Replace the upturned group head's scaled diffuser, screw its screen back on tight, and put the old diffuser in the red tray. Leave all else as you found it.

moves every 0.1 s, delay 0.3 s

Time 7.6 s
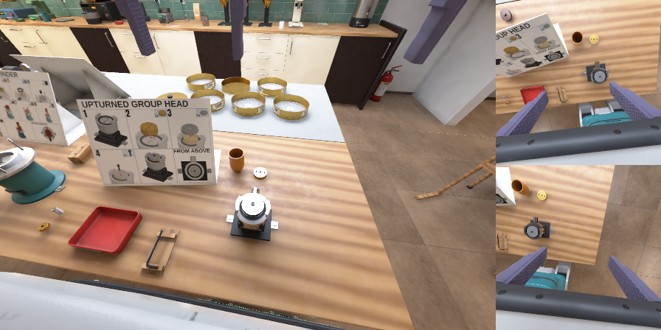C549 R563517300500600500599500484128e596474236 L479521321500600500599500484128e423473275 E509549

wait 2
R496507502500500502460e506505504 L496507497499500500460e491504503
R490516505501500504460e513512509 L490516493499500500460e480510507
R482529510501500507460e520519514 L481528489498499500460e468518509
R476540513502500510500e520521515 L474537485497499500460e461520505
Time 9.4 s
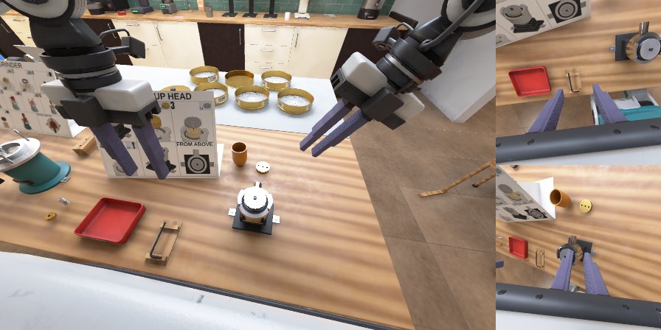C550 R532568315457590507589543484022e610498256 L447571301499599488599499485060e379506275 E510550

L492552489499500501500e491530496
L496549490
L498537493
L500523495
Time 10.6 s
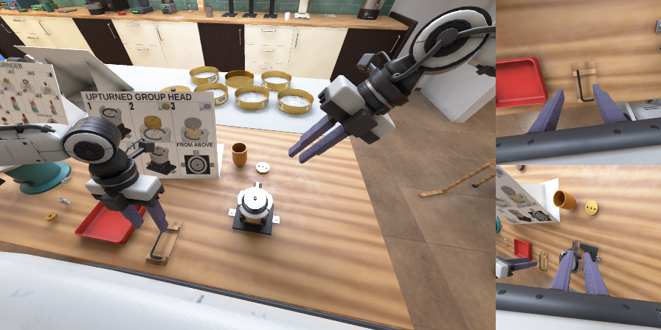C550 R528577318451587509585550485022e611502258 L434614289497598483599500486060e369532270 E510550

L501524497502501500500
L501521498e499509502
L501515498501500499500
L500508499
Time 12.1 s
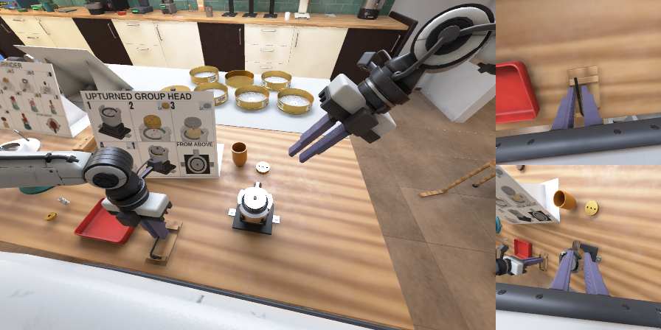C550 R528576318451587509585550485022e611501258 L435628288499599486599499486006e370536272 E510550

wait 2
L500492500
L500481500
L500466499
L500453500
L501447502500499500500
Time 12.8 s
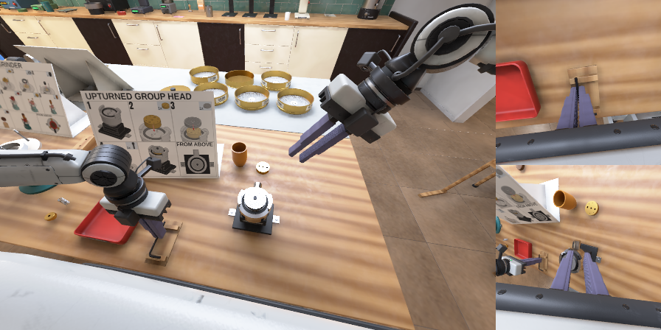C550 R528576318451587509585550485022e611501258 L435625288499599486599499486004e370536271 E510550

L504449504499496499500
L512460510498489496500
L521472516498482493500
L529484520497475490500e504490507
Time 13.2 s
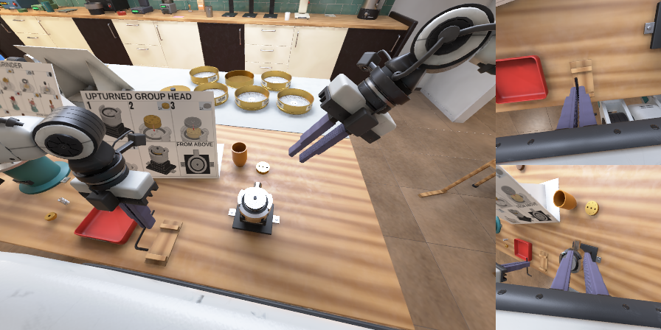C550 R528576318451587509585550485022e611501258 L436605288500599487599499487004e367533267 E510550

L535492523495469487500
L537495525493468486500
L537495526492468486500
L536495527489468486500
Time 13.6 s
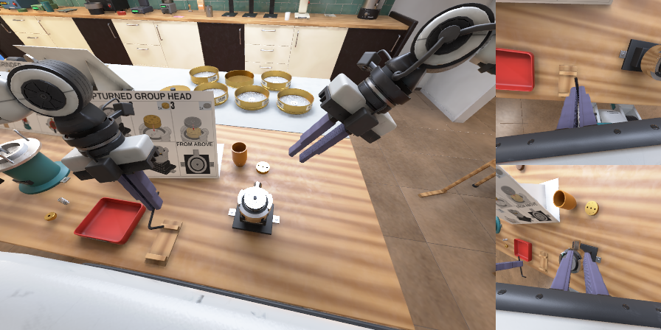C550 R528576318451587509585550485022e611501258 L446594295515598486597487519004e369529269 E510550

R498500500500500501500 L536494527487469486500
R491499502500500503500 L537494527485470486500
R481497504501500507500 L537494527484471486500
R464494507502500512500 L536494527482473486500
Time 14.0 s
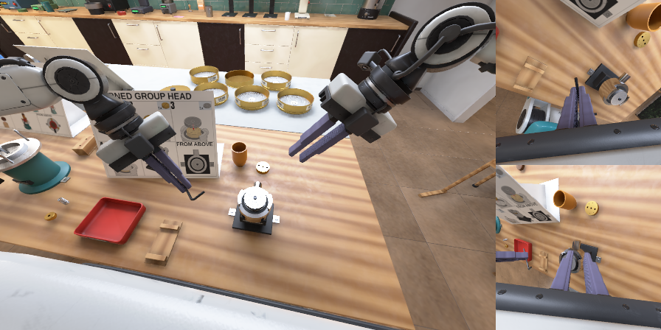C550 R528576318451587509585550485022e611501258 L462591307542590485573477564004e371528274 E510550

R451492509503500517500e495514516 L534494527481475486500e510503515
R448493510504500518500 L527495522483480489500
R452495509503500516500 L519497515488486492500
R463503506502500510500 L510499507494493495500
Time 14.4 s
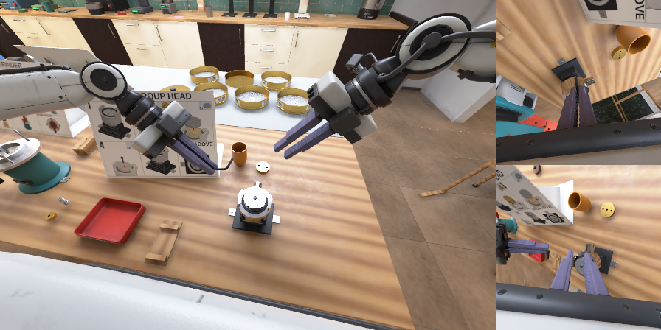C550 R516574320440579511578561486022e610504261 L478588318565575485536487593004e375529280 E510550

R475510504 L503500502498497498500
R481514503
R484515503
R486513503 L499500500
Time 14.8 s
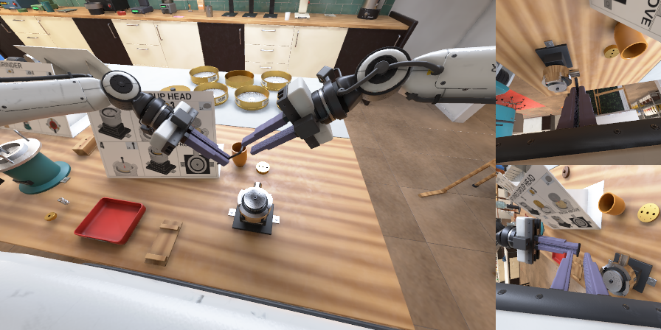C550 R497574323426566513565575489022e606511269 L485588324574566487518500598004e379531285 E510550

R488511503500501501478
R493506502
hold
hold
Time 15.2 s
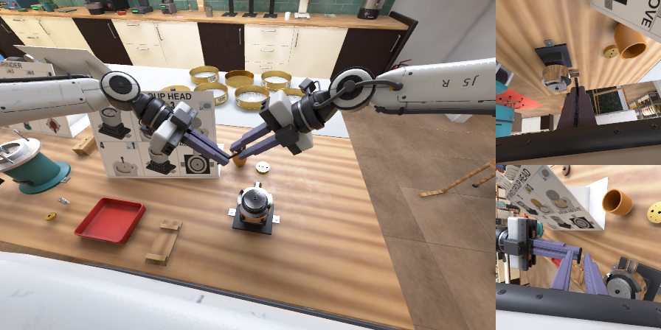C550 R490580325426566513565575488022e600514275 L485588324574566487517500598004e378531284 E510550

hold
hold
hold
hold
L500500500500500500520
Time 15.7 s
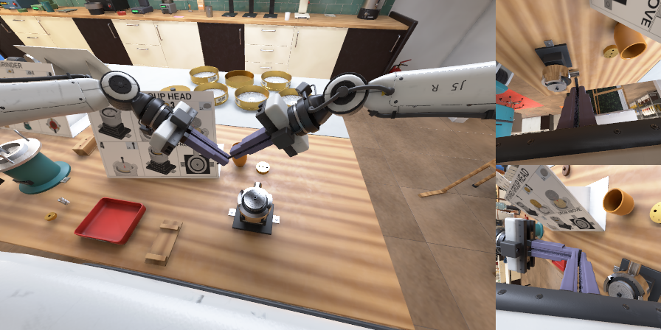C550 R489581325426565514564576488004e599514276 L485587324574566487517500598004e378531284 E510550

hold
hold
hold
hold
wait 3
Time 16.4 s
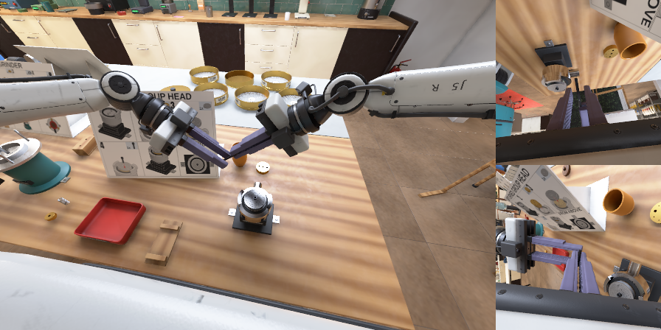C550 R489581325426565514564576488004e599514276 L485587324574566487517499598024e378531284 E510550

L490491502
L480482503501502500520
L474480502509508501500
R500500499499501499500e497494500 L473483501519517501500
R501500498491508499500e493485499 L478490498528527502500
R502499496482516499500 L483499495535534503500
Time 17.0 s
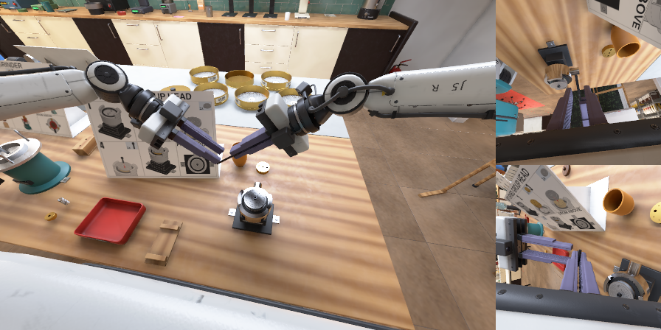C550 R489581325426565514564576488004e599514276 L479582325574566487520497598024e376531282 E510550

R503498494472526498500 L486503493537539502500
R504497491465534497500 L487503493536541503500
R504497491463538497500e470457489 L487502494535542503500e499497497
R504498491464540496500e467459488 L487502494533543503500e499496497
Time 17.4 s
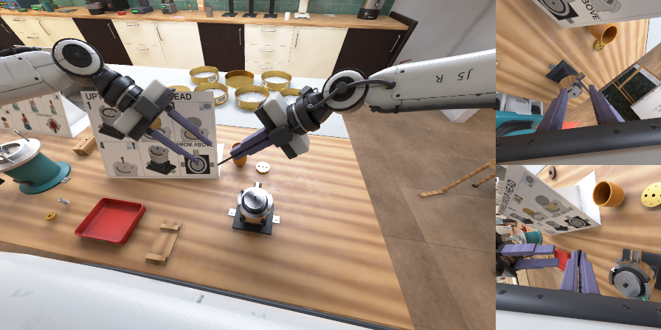C550 R490581324429569513561570463004e597509275 L470579324567574489558458569044e373530277 E510550

R505497491466542496500e465463486 L486502493532544504500
R505497491467544496500e464466484 L486502493530545504500
R505497491469545496500e461470483 L486502494528546504500
R504497492471545495500e459473481 L486502494527547504500
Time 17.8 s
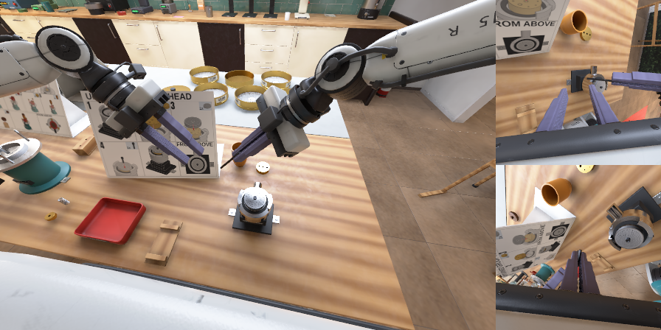C550 R492580320440579511522530407004e585492271 L464580321556582490582444493044e372530276 E510550

R504497491473546495500e465480483 L487502493526548505500
R505497491474547495500e475487487 L487502494524548505500
R506497491476549495500e482491490 L486502494522549505500
R505497491478550494500e485493491 L486502494520550506500
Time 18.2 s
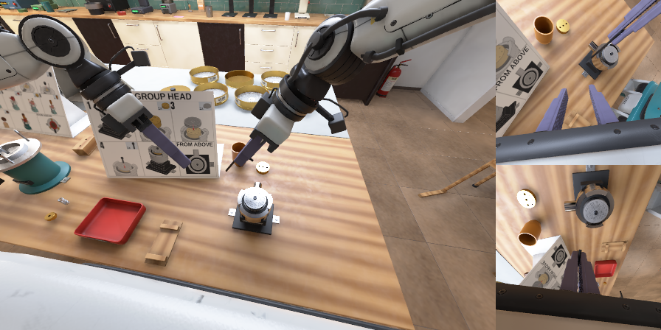C550 R494579316451587509464490407004e568478263 L458581318545589491559463429044e372530275 E510550

R504497491480550494500e485494492 L486501493518551506500
R505496491481551494500e486495493 L486501494517551506500
R505496491483552493500e488497494 L486501494515552507500
R505496491485552493500e488498495 L486501494513553507500
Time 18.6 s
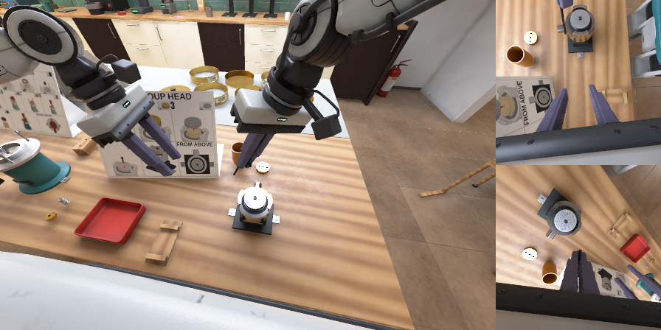C550 R496577312465594507412470464004e559473258 L452582315532594494492496400044e371530274 E510550

R505497491488553493500e489498496 L486501494511553507500
R505496491490553492500e490499497 L485501493509553508500
R505496491491554491500e490500498 L486501493508553508500
R505496491493552492500e492501500 L487501494506551508500
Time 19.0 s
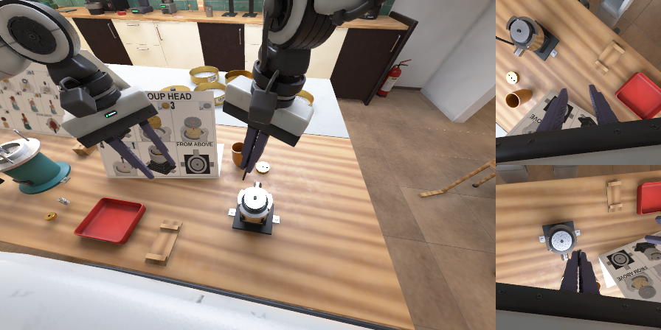C550 R499575308481598504417482553004e553471255 L445582312517599496417512446044e372529274 E510550

R504497493496543493500e497502502 L489501495503542507500
R503498494498531495500e500502504 L492500497501530505500
R502499497499517497500e501502504 L496500498500516502500
L499500499500505501500
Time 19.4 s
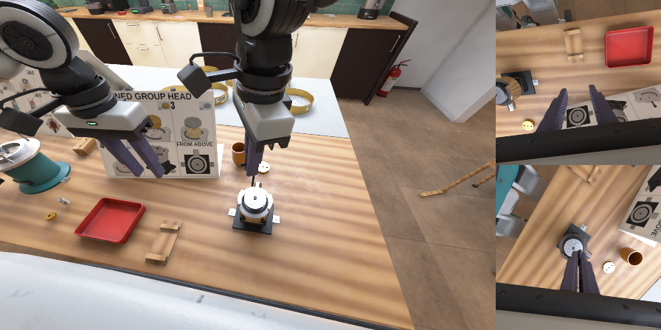C550 R501573304496600502479498598004e549471254 L439583309503600499402503521044e372529275 E510550

R500500500499501500500
L500500501500500500500
hold
L500500500
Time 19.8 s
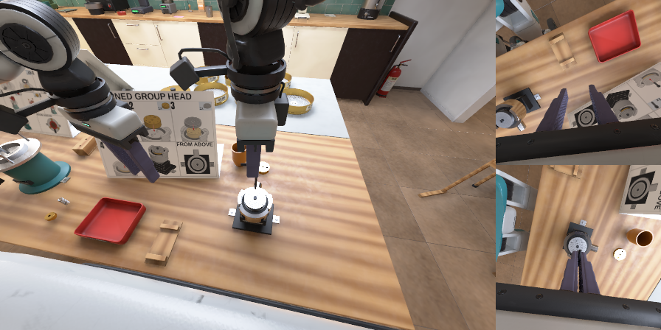C550 R501573303500600501500499600004e549472255 L438583309499600500409499541044e372529275 E510550

hold
hold
R500506499500495500500e505503506
R500512499500490500500e510507512
R500516499500486501500e509508513
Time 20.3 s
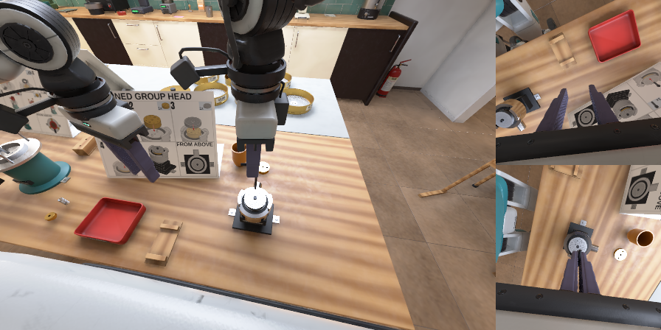C550 R501573303500600500500500600004e549472256 L438583309500600500409500541044e372529275 E510550

R501518498500484500500e506507511
R501516498501486500500
R500513499501488500500
R500510499500490500500
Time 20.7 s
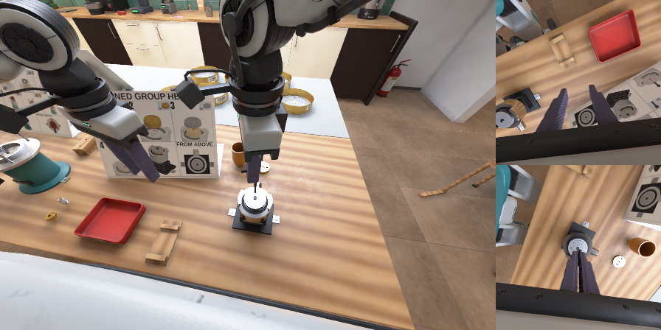C550 R501579302500600500484500599004e552474260 L438583309500600500409500541044e372529275 E510550

R500507499500491500500
R501504499500488500500
R501502499500482501500
R501502498499473501500
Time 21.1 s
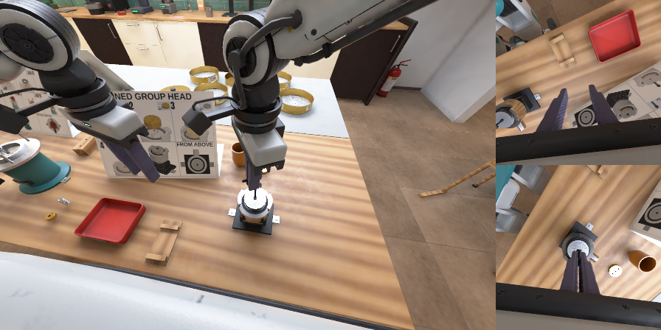C550 R502584302500600500468500595004e553477263 L438583309500600500409500541044e372529275 E510550

R501502498499464500500
R502502497500454500500
R504502497500448500500
R504502498499445501500
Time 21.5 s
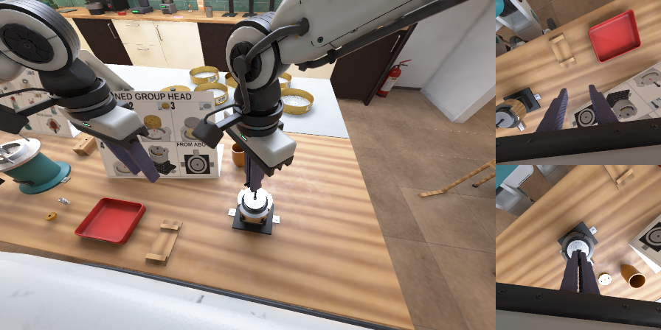C550 R502585302500600501443499582004e556479266 L438583309500600500409500541044e372529275 E510550

R505502499499445500500
R504502500499445500500
R504502501499445500500e515518511
R504502501499444500500e513517510
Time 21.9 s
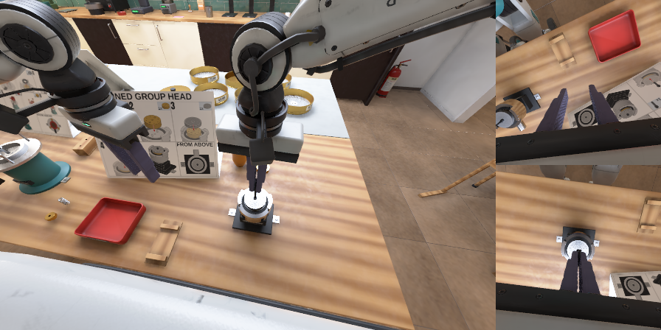C550 R504585301500600500400500510004e565485271 L438583309500600500409500541044e372529275 E510550

R504502502500444500500e513518510
R503502503500445500500e511518510
R503502503499445500500
R502502504499444500500
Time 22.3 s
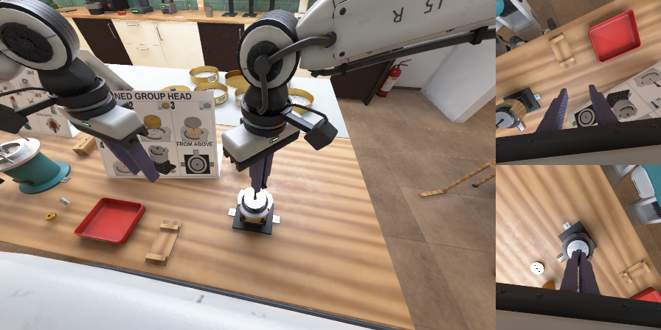C550 R505584301500600500427500432004e571492276 L438582309500600500409500541044e372529275 E510550

R501502504500444500500
R500501504500445499500e502514507
R499501503500445499500e499513507
R498502503500445499500
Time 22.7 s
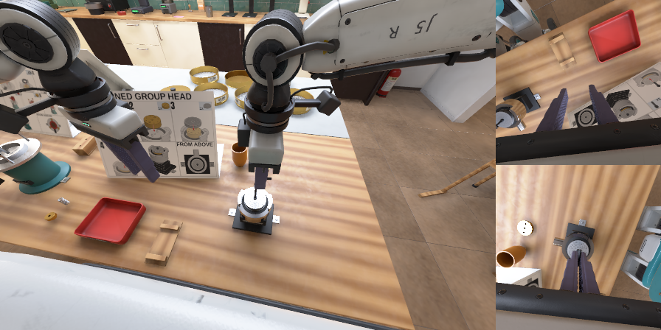C550 R506584303500600500491500400004e576500280 L438583309500600500409500541044e372529275 E510550

R498502503500445500500
R497502502500445500500e499512505
R497502501500445500500
R496502500500445499500
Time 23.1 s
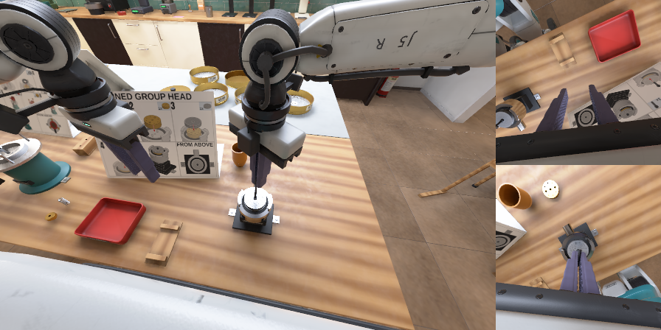C550 R505585305500600500576500435004e577507283 L438583309500600500409500541044e372529275 E510550

R496502499500446499500
R497502499500451500500 L500500500
R498502499500461500500e499506502
R499502499500478500500
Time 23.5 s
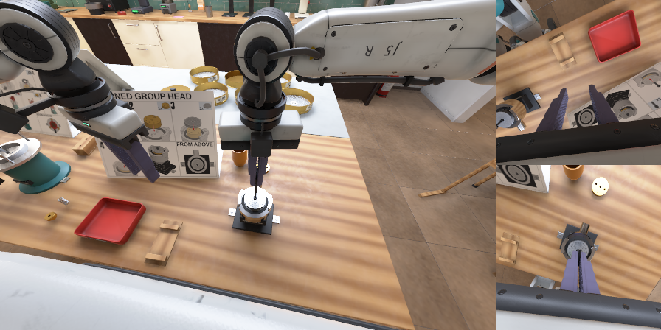C550 R503584305500600500599500513004e576512286 L438583309500600500409500541044e372529275 E510550

R500502500500492500500
hold
hold
R500491500
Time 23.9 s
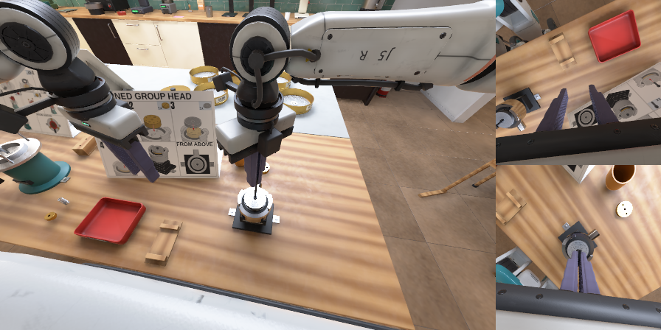C550 R502584305500600501582500557004e576514287 L438582309500600500409500541044e372529275 E510550

R503481499
R515477494500503499500
R529480487500504500500 L502500500
R544487481500505500500 L511501499500504500500
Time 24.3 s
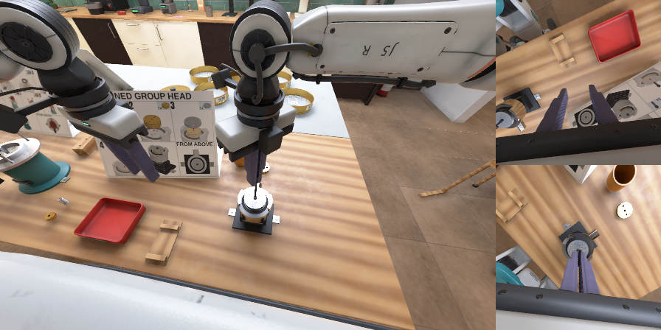C550 R503581304500600501582500558004e576514286 L437582309500600500409500541044e372529275 E510550

R554494476499506500500e551498475 L522503498500508500500
R558498475499507499500e554500469 L540505496500515500500
R559499475499507499500e553504463 L555507495500521500500
R559499475498507499500e551508458 L562508495500523500500
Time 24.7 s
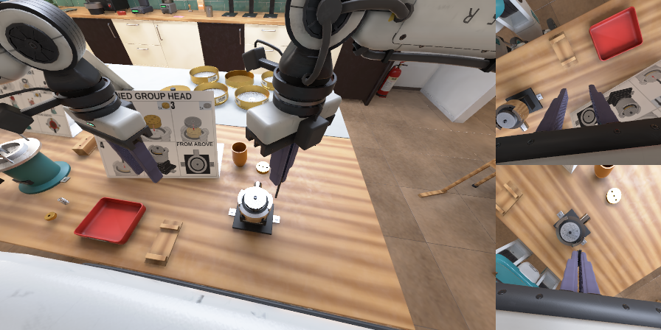C550 R517574298500600501585500552004e588511281 L441583309500600500411500545044e373529277 E510550

R559498474498507499500e547511453 L564508495500524500500
R557497475499507499500e543513449 L564508494500524499500
R553498477499506499500e536515449 L564508494500524499500
R541499482499505499500 L563508495500524499500
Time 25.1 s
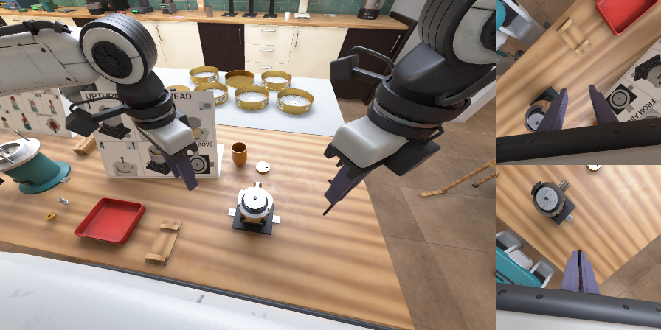C550 R540574289499600501590500544004e611513264 L461586307499600500426499567044e388525294 E510550

R527499488 L560507496500522499500e558501519
R512499495 L546505497501517498500e544498510
R503500499500501499500 L529504498501511498500e527499504
L513501500500505499500e511502502
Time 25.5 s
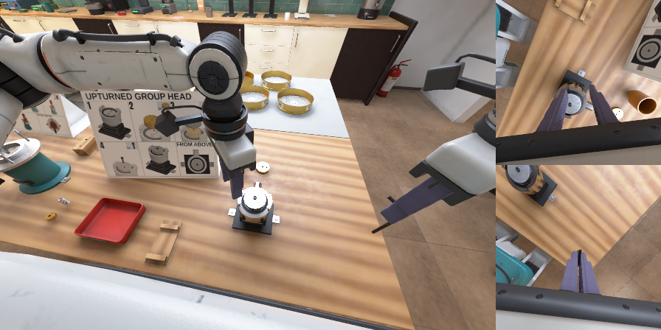C550 R562573279499600501593500536004e627519243 L489589304498600500455500589044e415524309 E510550

hold
R500500500 L500500500
hold
L500501500500501499475
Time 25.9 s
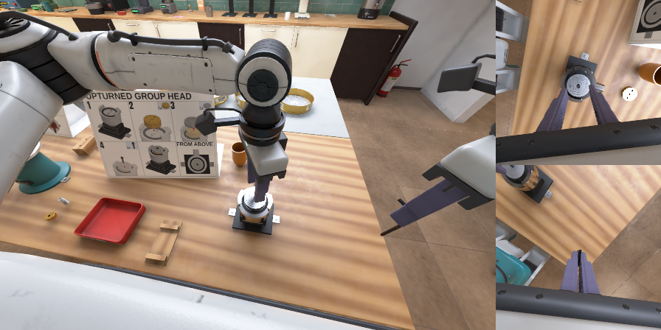C550 R565573278501600500594499535004e628520240 L504591303499600500472500596044e430524311 E510550

L500506501500506499500
L500512501501511500500
L499517500501514500500
L500519500500515499500
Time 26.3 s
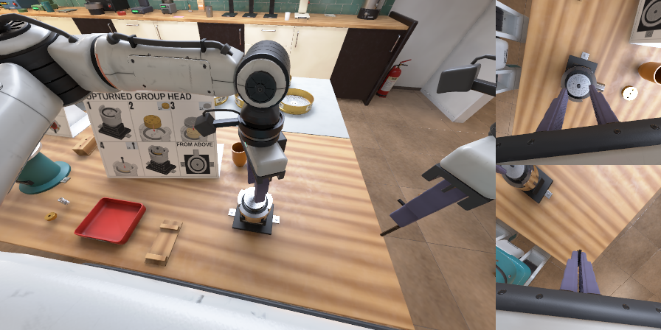C550 R565573278501600500594499535004e629520240 L504591303500600500474500597044e429524312 E510550

L500516500500510499500
L500511500500503500500
L500506500
L500502500
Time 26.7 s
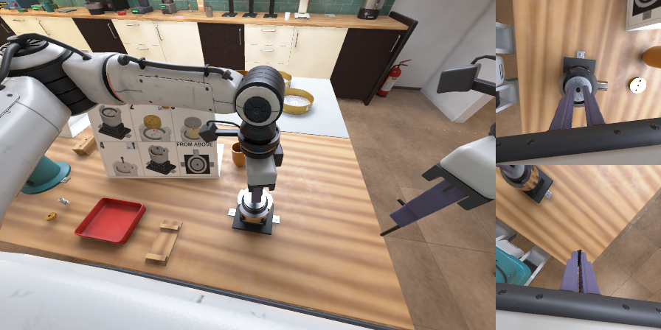C550 R565573278501600500594499535004e629520240 L504599303501600500494500600019e429529312 E510550

hold
L500499500500500500481
hold
L500500500
hold
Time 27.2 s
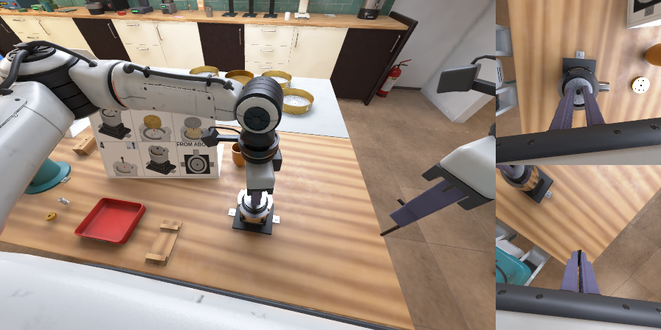C550 R565573278501600500594499535004e629520240 L504601303501600500495500600019e429530312 E510550

hold
hold
hold
hold
L500500500500475500500
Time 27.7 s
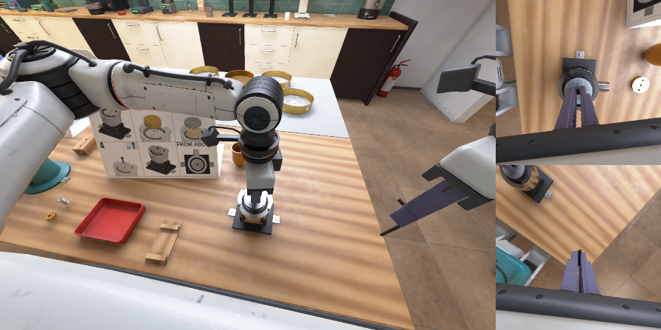C550 R565573278501600500594499535004e629520240 L504601303501600500495500600008e429530312 E510550

L500500500500450500500e499496500
L500500500500443500500
L500500500500442500500e502493499
L500500500500442500500
L500500500500442500500
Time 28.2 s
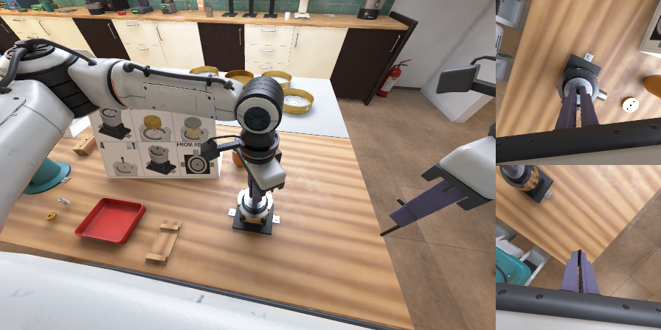C550 R565573278501600500594499535004e629520240 L504601303500600501459500591008e429530312 E510550

L500500500500441500500
L500500500500441500500e500495500
L500500500500442500500
L500500500500442500500e502493499
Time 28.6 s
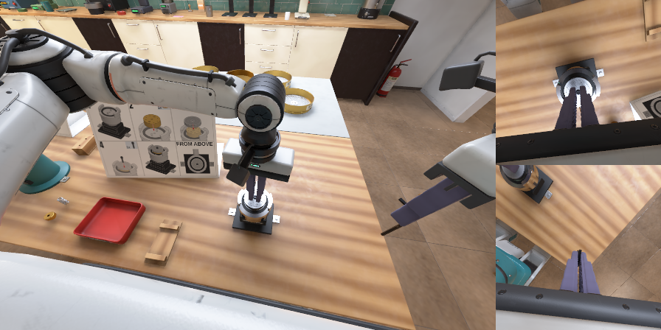C550 R565572278501600500594499535004e628520240 L504600303500600501401500515008e429527312 E510550

L500500500500442500500
L500500500500442500500
L500500500500441500500e500493499
L500500500500441500500
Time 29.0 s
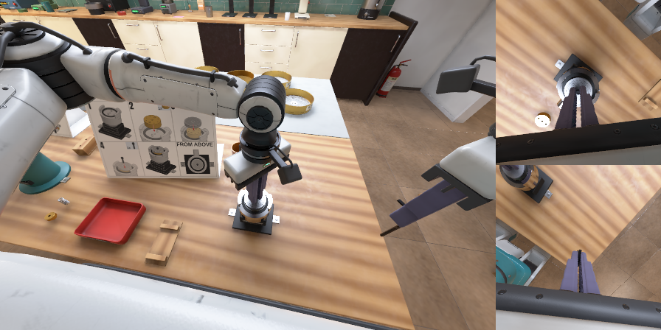C550 R565573277501600500594499535004e629520240 L504601303499600500426500432008e430525312 E510550

L500500500500442500500
L500500500500442500500
L500500500500442500500e500494499
L500500500500441500500
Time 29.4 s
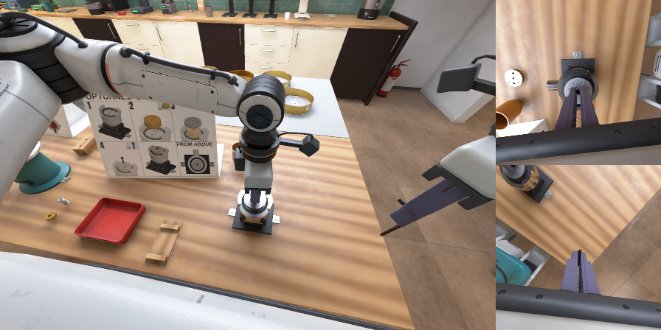C550 R565573278501600500594499535004e629520240 L503601303499600500496500400008e430523312 E510550

L500500500500441500500e500491498
L500500500500442500500
L500500500500442500500
L500500500500442500500e500491498
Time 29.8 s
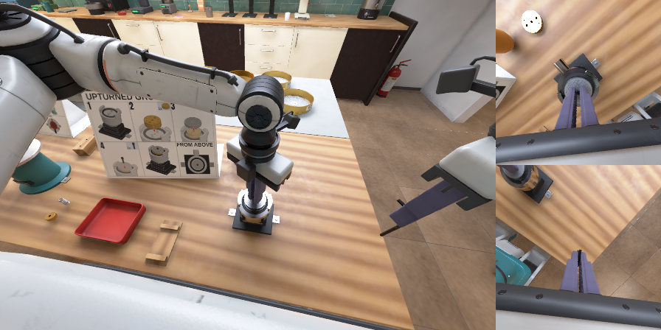C550 R565573278501600500594499535004e629520240 L504601303500600499582500443008e430521311 E510550

L500500500500442500500
L500500500500441500500
L500500500500441500500e501490497
L500500500500446500511
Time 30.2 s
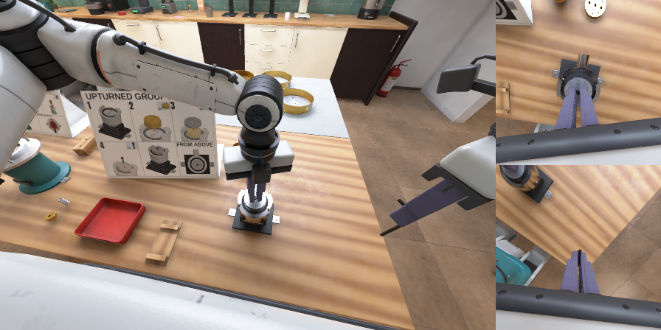C550 R565573278501600500594499535004e629520240 L504601303500600500596500528008e430517310 E510550

L500500500500466500500
L500500500500491500500
L500500500500522500500
L500500500500546500500e498506502
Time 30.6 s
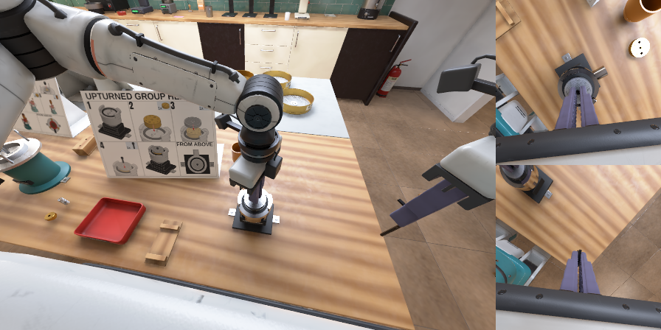C550 R565573278501600500594499535004e628520240 L504600303501600500545500589008e431513309 E510550

L500500500500556500500
L500500500500558500500
L500500500500559500500e498508502
L500500500500559500500
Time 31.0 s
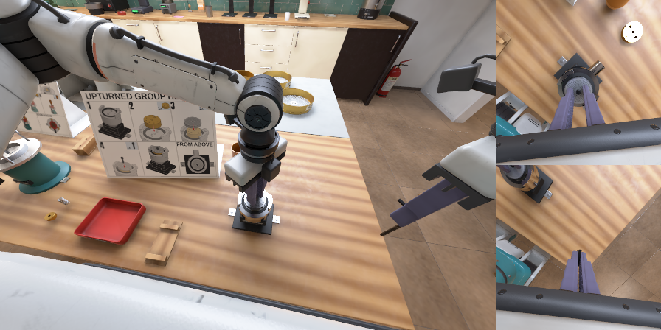C550 R565573278501600500594499535004e629520240 L504601303501600500578500563019e431515309 E510550

L500500500500558500500
L500500500500558500500e500507502
L500500500500559500500
L500500500500559500500e501504501
